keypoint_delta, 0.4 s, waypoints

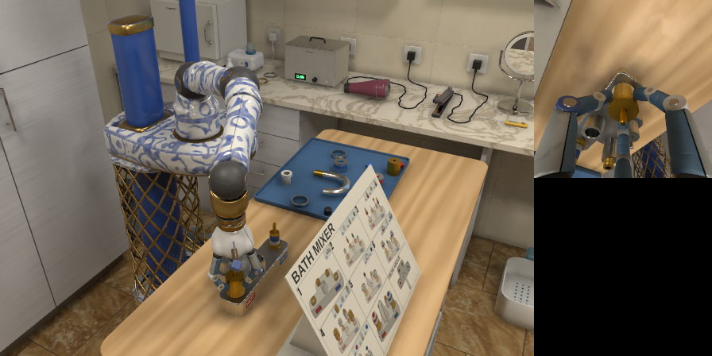R -81 733 793, 0 100 0, -93 0 36, 36, tips 0 -26 146, 24 11 146, -22 14 146. Base. Camera 810, -1 52 86, 100 2 0

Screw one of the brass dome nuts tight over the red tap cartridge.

R500500500514500495485500507t500491500i506506500m494503500 B500500500
